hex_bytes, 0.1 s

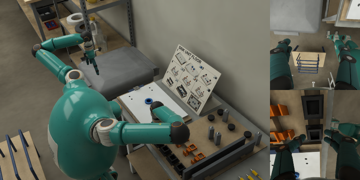R 17 1242 1053, -1 100 -2, -88 -2 -48, 50, tips 0 -34 145, 12 33 147, -12 33 147. L -383 1082 1570, 0 100 0, 49 0 -87, 126, tips 0 75 145, 12 -74 147, -12 -74 147. Base. Camera 2158, -6 64 77, 100 9 0

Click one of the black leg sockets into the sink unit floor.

7FD7FA8298008008009A8800800800800800800800800800800800800800800800000800800800800800800800800800800800800
